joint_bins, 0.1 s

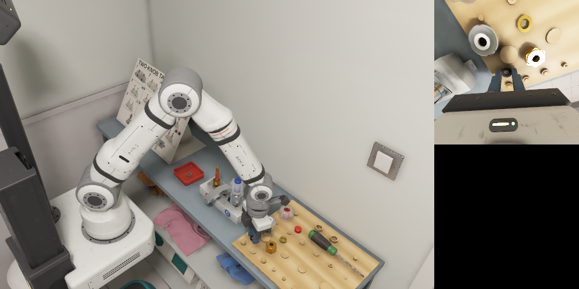R joints 44 32 118 0 30 -22, 392 -317 875, -1 1 -100, -36 -93 0, 22. Torso joints 513. Base. Camera -249 -807 1873, 54 57 -62, 74 -68 2

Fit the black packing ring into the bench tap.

128 126 128 128 131 128 50 128 128 128 128
